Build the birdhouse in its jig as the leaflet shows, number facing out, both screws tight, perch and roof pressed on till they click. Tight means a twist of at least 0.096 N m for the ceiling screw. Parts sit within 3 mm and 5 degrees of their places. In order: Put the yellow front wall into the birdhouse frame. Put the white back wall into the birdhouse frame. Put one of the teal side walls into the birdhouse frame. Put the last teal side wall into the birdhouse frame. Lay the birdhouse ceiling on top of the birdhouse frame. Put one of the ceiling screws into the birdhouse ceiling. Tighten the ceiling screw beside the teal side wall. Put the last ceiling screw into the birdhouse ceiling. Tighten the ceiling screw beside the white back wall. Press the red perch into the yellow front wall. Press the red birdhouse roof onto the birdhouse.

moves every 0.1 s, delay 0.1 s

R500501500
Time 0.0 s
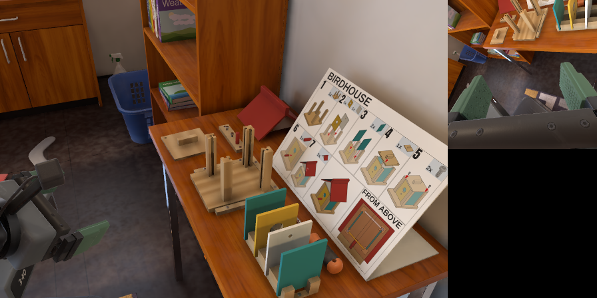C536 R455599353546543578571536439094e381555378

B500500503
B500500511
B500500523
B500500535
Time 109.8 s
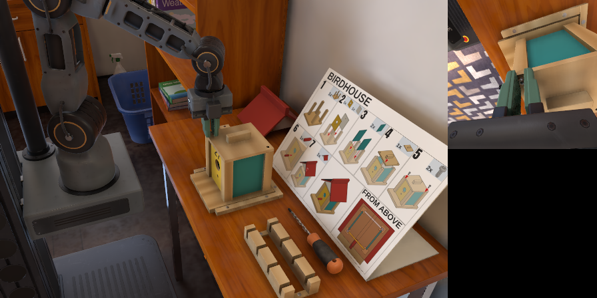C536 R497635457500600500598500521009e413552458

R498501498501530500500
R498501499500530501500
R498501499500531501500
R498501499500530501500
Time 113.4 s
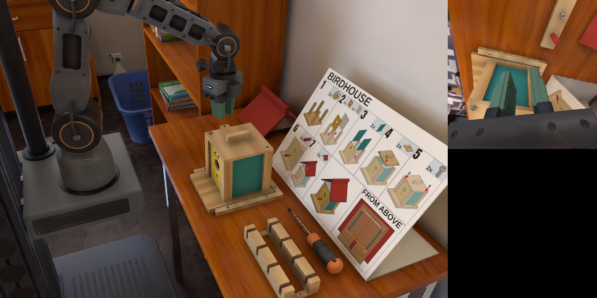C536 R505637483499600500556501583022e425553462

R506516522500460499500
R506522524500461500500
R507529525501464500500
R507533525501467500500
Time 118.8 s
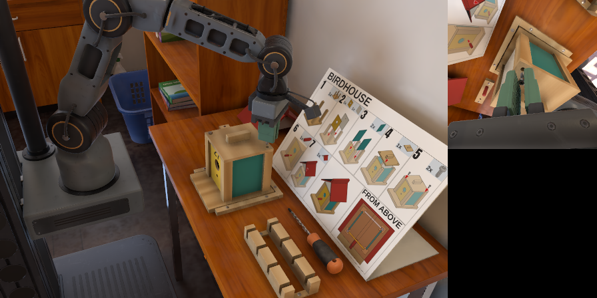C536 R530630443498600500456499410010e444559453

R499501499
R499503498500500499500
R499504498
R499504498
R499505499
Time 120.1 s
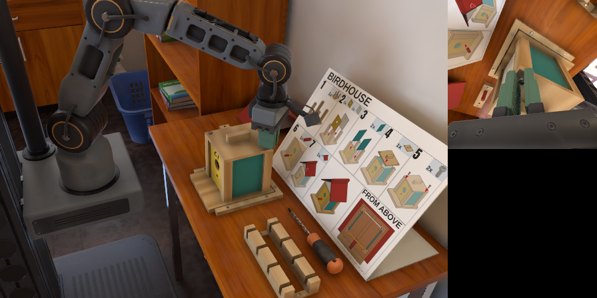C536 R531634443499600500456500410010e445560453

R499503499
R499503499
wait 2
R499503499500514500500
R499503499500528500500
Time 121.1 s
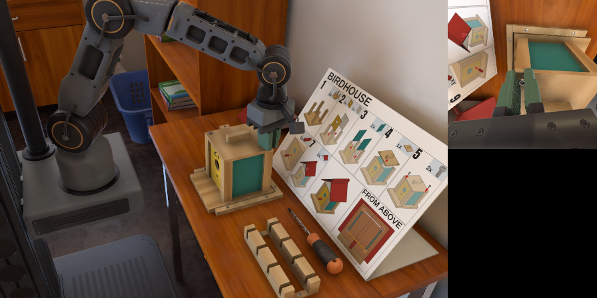C536 R531635443499600500414499449010e445560453

R499502500500554500500
R499502500500553500500
R499502500500552500500
R499502499500553501500
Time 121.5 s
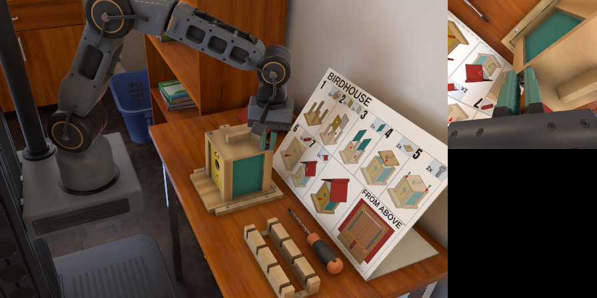C536 R531635443499600500403499525010e445560453

R499502499500553501500
R499502499500554500500
R500502500500554500500
R500502499500553500500
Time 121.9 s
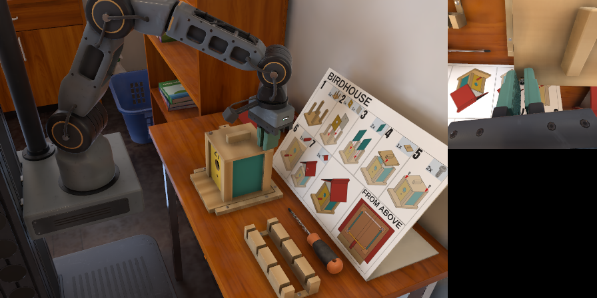C536 R531635443499600500451499587010e445560453

R499502499500553500500
R499502499500553500500
R500501499500553500500
R499501499500553500500
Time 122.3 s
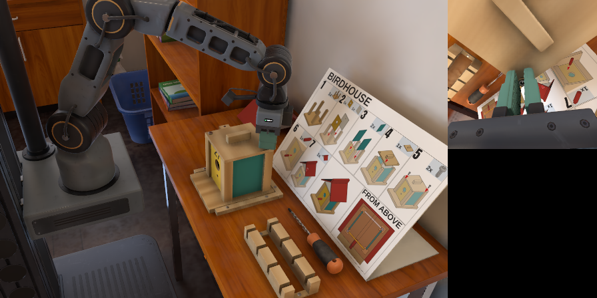C536 R531635443498600501529500596010e445560453

R499501499500553500500
R499501499500553500500
R499501499500553500500
R499501499500553501500
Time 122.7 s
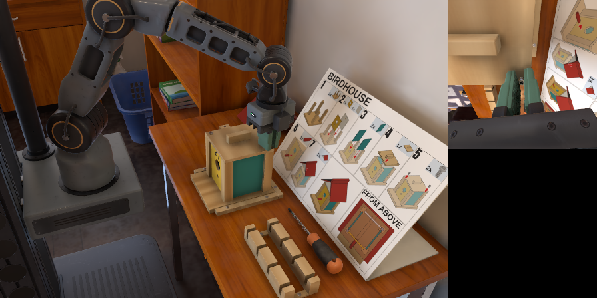C536 R531635443499600501593500537010e445560453

R499501499500553501500
R499501499499552500500
R498501499499553500500
R498501499500552500500
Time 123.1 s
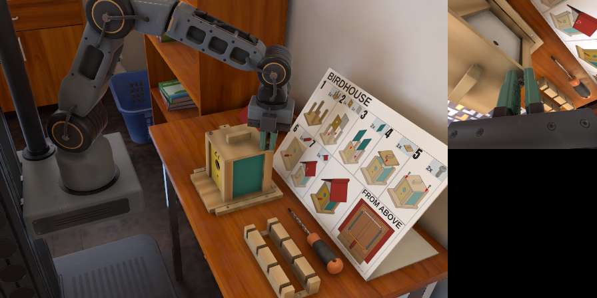C536 R531635443499600501591501458010e445560453

R498501499500552500500
R498501499500551500500
R498500499500544500500
R498500499500534501510
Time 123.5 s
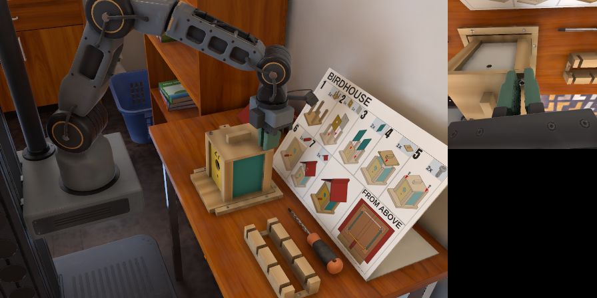C536 R531635443500600501544500410010e445560453

R498500499500518500507
R498500499500506500500
hold
hold
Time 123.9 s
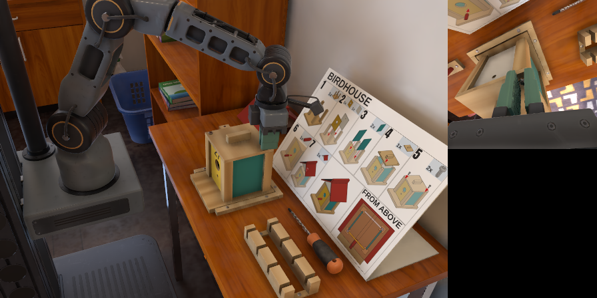C536 R531635443500600500513500401010e445560453

hold
R499501499500498500500
R499501499500487500500
R498501499500473500500
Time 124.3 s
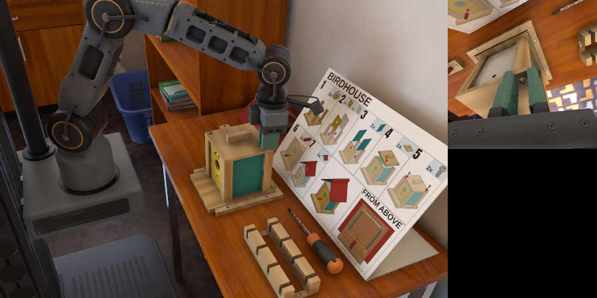C536 R531635443499600500514500401017e445560453

R498500499500460499500
R498500499501452499500
R498501499501448500500
R499501499500447500500
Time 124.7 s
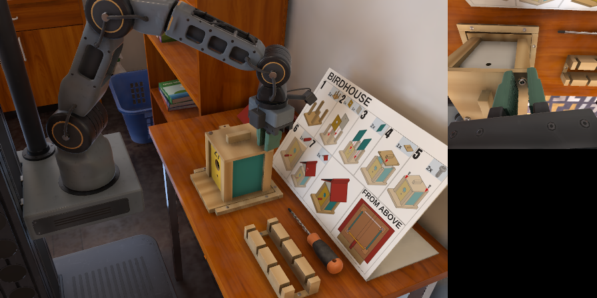C536 R531635443500600501564501423017e445560453

R499501500500447500500
R498500500500448500500
R498500499501447500500
R498500499501448500500
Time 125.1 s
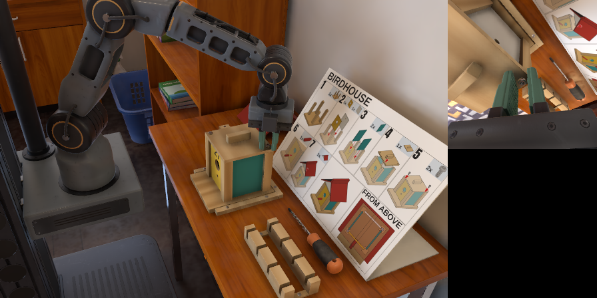C536 R531635443499600501600501494017e445560453

R498501499500447499500
R498501499500447499500
R499501499500447500500
R499501499500447500500
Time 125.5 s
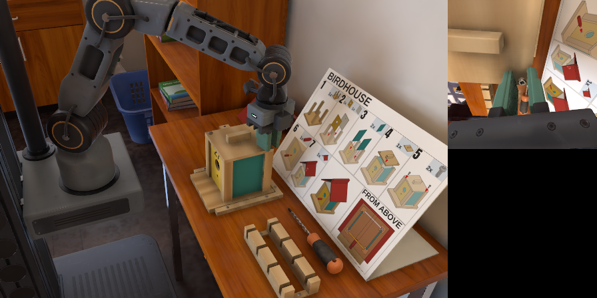C536 R531635443499600501574500568017e445560453

R498500499500448500500
R498500499501447500500
R499501499501447500500
R498501499500447500500
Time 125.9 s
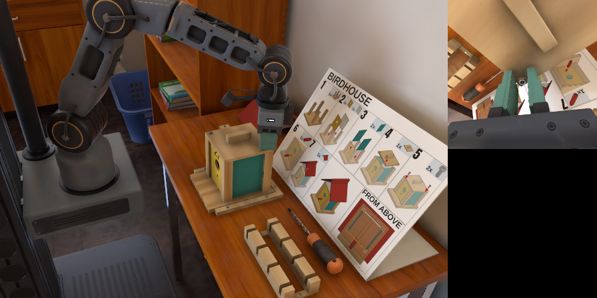C536 R531635443498600501502500600017e446560453

R498500499500447499500
R498500499500448499500
R499501499500447500500
R499501499500447500500
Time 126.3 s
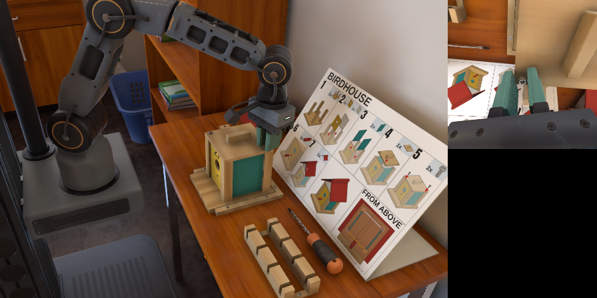C536 R531635443499600500423499564017e445560453

R499501499501447500500
R498500499501448500500
R498500499500448499500
R498500499500447499500
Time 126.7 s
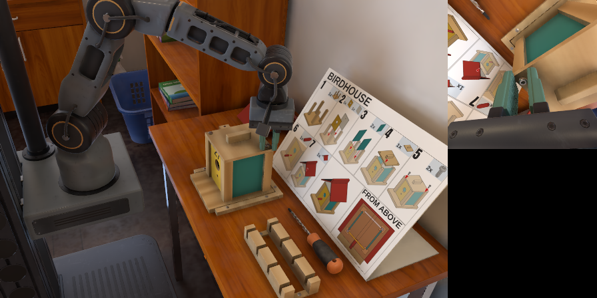C536 R531635443499600500401499488017e445560453

R498500500500447500500
R499501499500449500500
R499501499500456499500
R498501499501466500500
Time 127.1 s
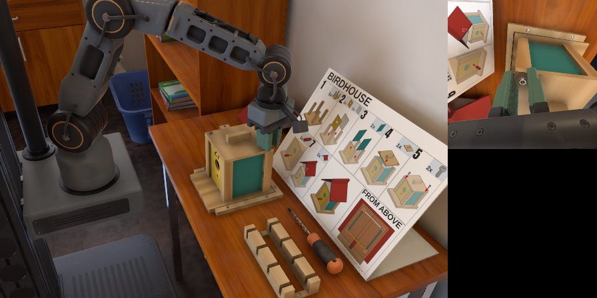C536 R531635443499600500431499427017e445560453

R498500499501482500500
R499500499500494500500
hold
hold
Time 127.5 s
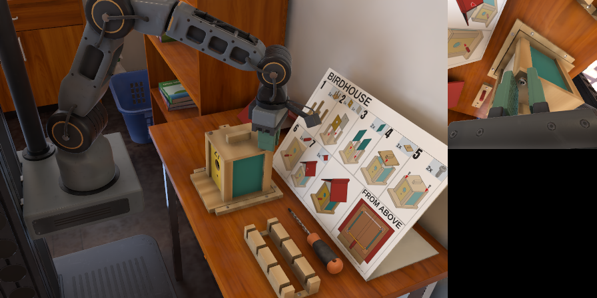C536 R531635443499600500458500409017e445560453

R498501499
R497501499500500500483
hold
hold
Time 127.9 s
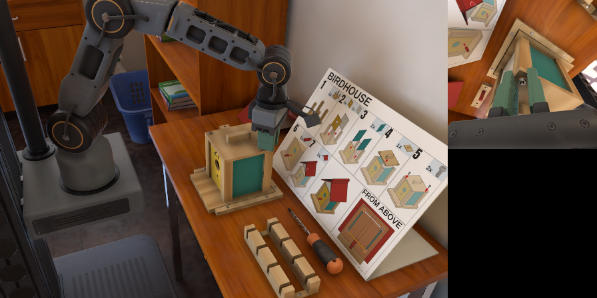C536 R531635443499600500458500409017e445560453

hold
hold
hold
R499501499501502500500
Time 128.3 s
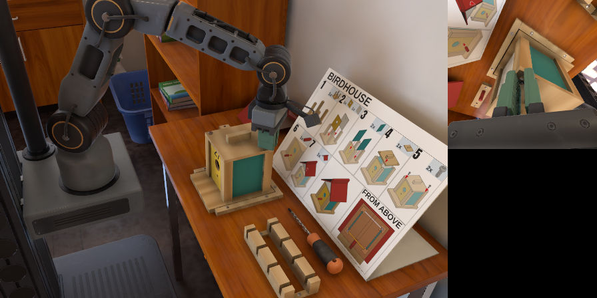C536 R531635443499600500458500409010e445560453

R499501499500514500500
R499501499500527500500
R499501499500539499500
R499501499500549500500
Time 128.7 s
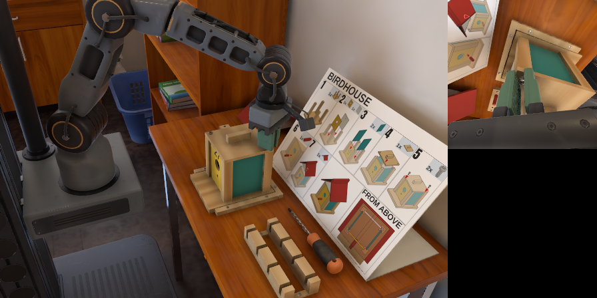C536 R531635443499600500434500425009e445560453

R499501499500552500500
R498501499500553500500
R498501499500552500500
R498501499500553500500
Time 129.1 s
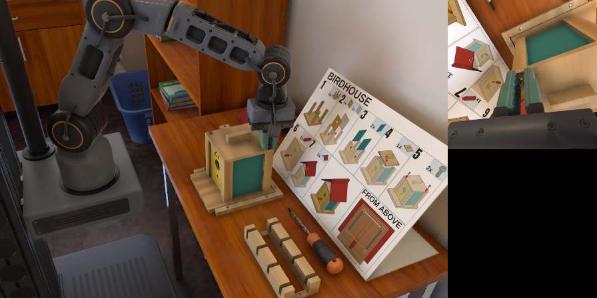C536 R531635443499600500400499504009e445560453

R498501499500553501500
R498501499500552501500
R498501499500552500500
R498501499500552500500
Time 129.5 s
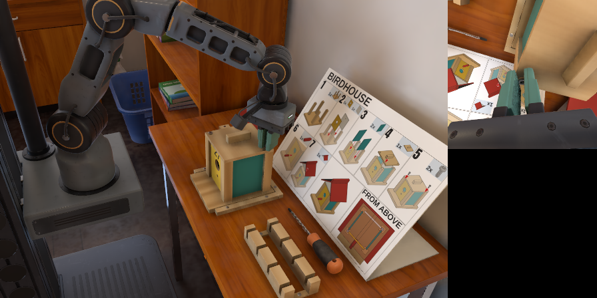C536 R531635443499600500427499568009e445560453

R498501499500553501500
R498501499500554501500
R498501499500552500500
R498501499500552500500
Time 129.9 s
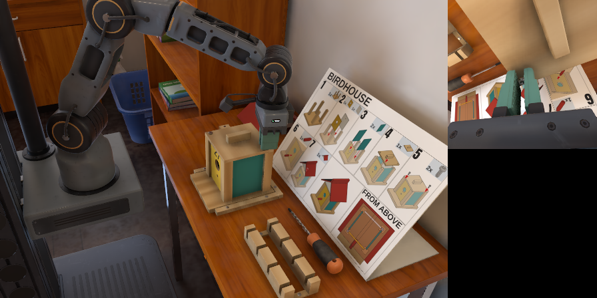C536 R531635443499600500509500600009e445560453

R498501499500552500500
R498501499500553501500
R498501499500553501500
R498501499500552500500
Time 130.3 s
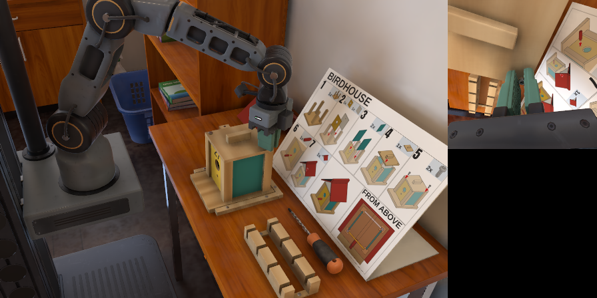C536 R531635443499600501578501563009e446560453

R498501499499553500500
R498501500500553501500
R498501500500552500500
R498501500500552500500
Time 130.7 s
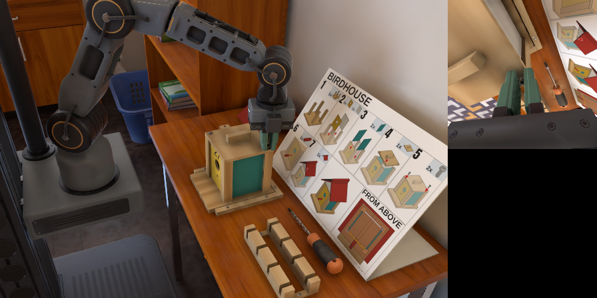C536 R531635443499600501600501497009e445560453

R498501499500553500500
R498501499500553500500
R498501499500553500500
R499501499500552500500
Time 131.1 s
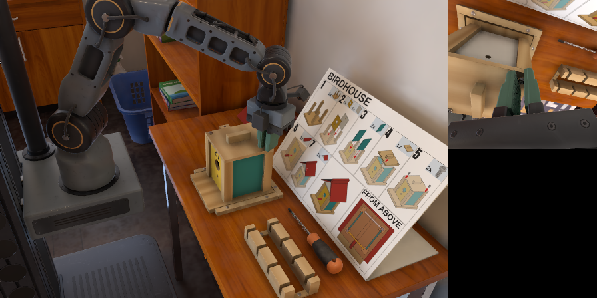C536 R531635443499600501568501427009e445560453

R499501499500544500500
R499501499500533500510
R499501499500519500508
R499501499500507500500
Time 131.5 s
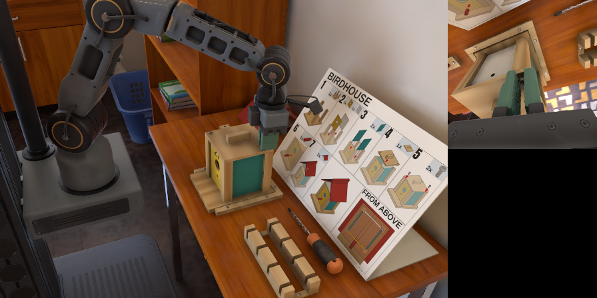C536 R531635443500600501515501401009e445560453

R499501499500501500500
R498500499500497500500
R498500499500486500500
R498501499500473500500
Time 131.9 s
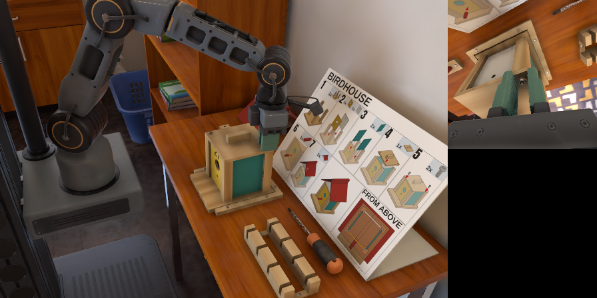C536 R531635443499600500516501401017e445560453

R499501499500460500500
R499500499500452500500
R498500499501448500500
R498501500501448500500
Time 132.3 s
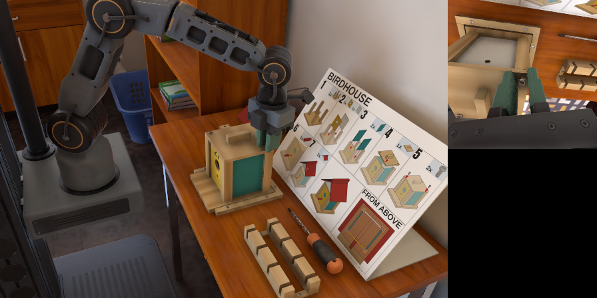C536 R531635443499600500572501430017e445560453

R498501499500448499500
R498500499500447499500
R498500499501447500500
R499501499501447500500
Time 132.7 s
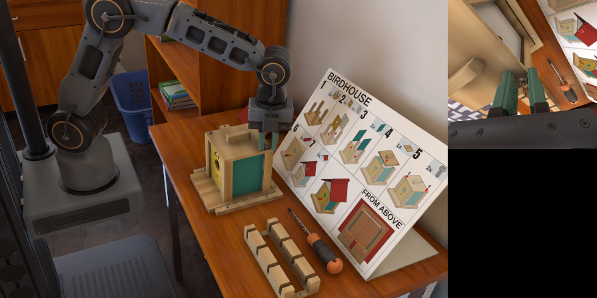C536 R530635443499600500600501504017e445560453

R499501499500448500500
R498500499500447500500
R498500499500447500500
R499501499500448500500
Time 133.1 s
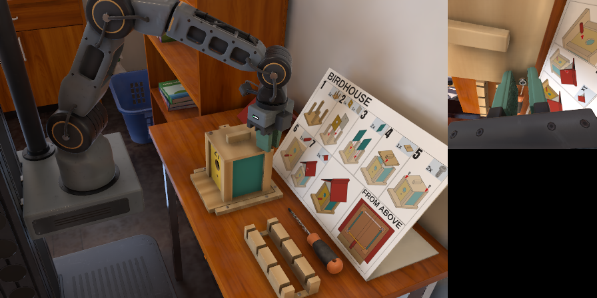C536 R531635443499600500566501575017e445560453

R499501500501448500500
R498501499501447500500
R498500499500447499500
R498500499500447499500
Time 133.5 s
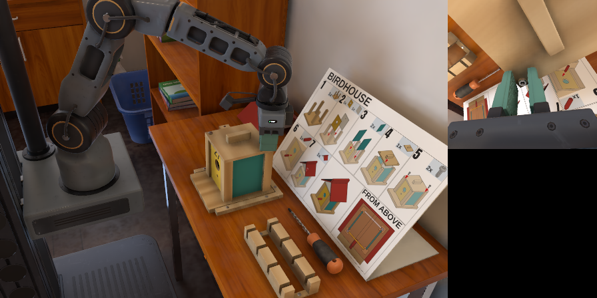C536 R531635443499600500482500598017e445560453

R499500499500448500500
R499501499500448500500
R498501499500448500500
R498500499501447500500
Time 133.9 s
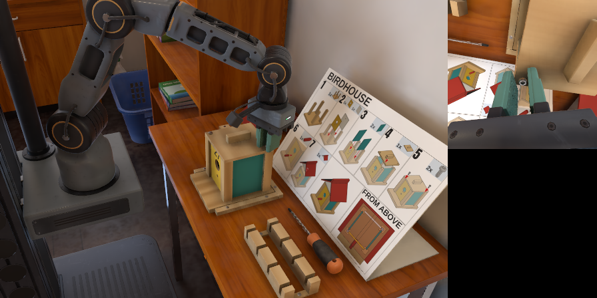C536 R531635443499600500423499564017e445560453

R499500499501447500500
R499501499500447499500
R498501500500447499500
R498500500500448500500
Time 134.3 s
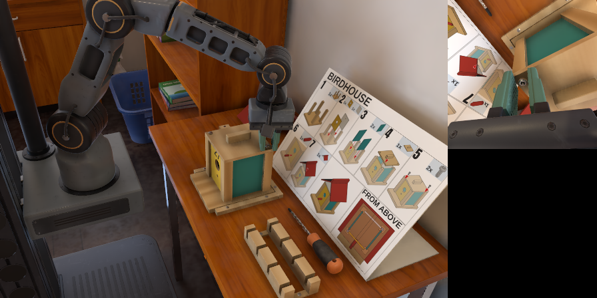C536 R531635443500600500401500488017e445560453

R498500499500447500500
R498501499500449500500
R498501499500456500500
R499501499501466500500
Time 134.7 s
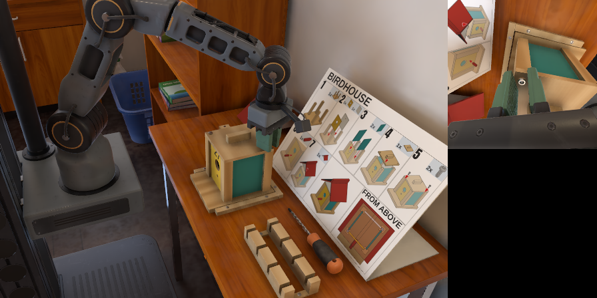C536 R531635443499600500438499422017e445560453

R499500498501481500500
hold
hold
hold
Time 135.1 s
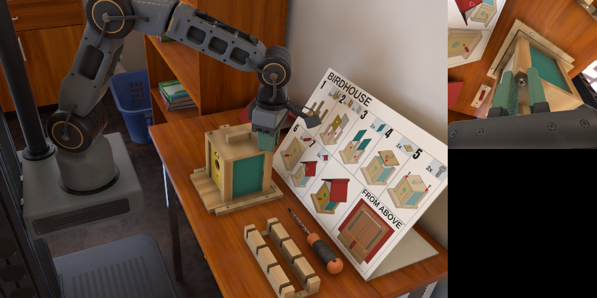C536 R531635443499600500458500409017e445560453

hold
R498500500500500499483
hold
hold
hold
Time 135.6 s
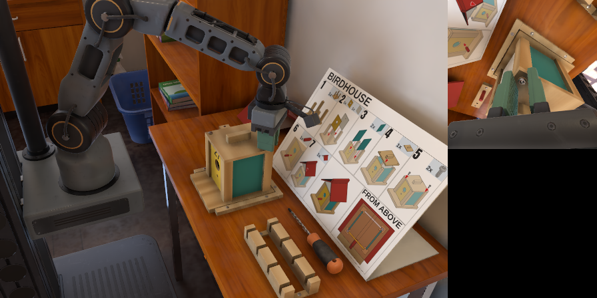C536 R531635443500600500458500409017e445560453

hold
hold
R498501499500502500500
R498501499500514500500
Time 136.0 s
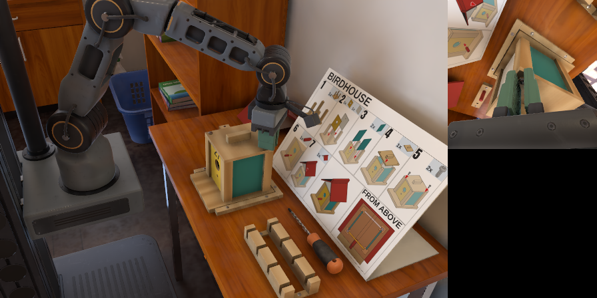C536 R531635443500600500457500410009e445560453

R498501499500527501500
R498501499500539501500
R498501499500548500500
R498501499500552500500
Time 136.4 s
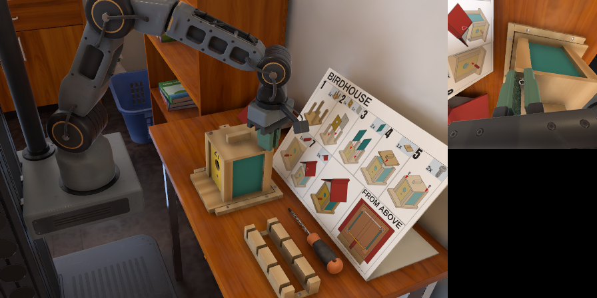C536 R531635443499600500421500439009e445560453

R498501499500553500500
R498501499500553501500
R498501499500553501500
R498501499500552501500
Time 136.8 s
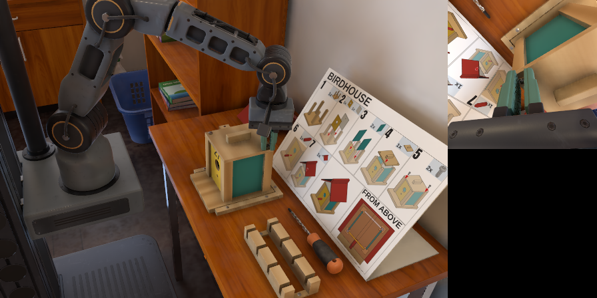C536 R531635443499600500401499515009e445560453

R498501499500552500500
R498501499500552500500
R498501499500553501500
R498501499500553501500
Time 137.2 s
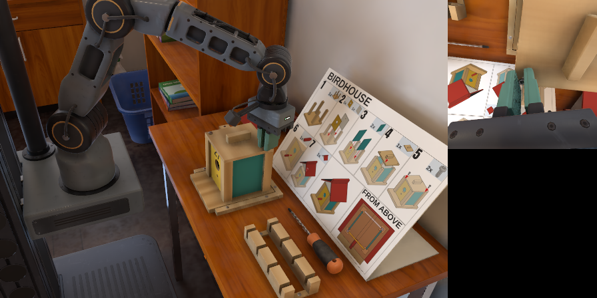C536 R531635443499600500451499587009e445560453

R498501499500553501500
R498501499500553500500
R498501499500552500500
R498501499500553500500
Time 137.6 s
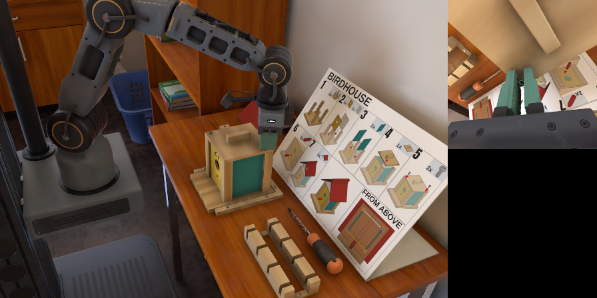C536 R531635443499600501519500598009e445560453

R498501499500552501500
R498501499500553501500
R498501499500553500500
R498501499500552500500
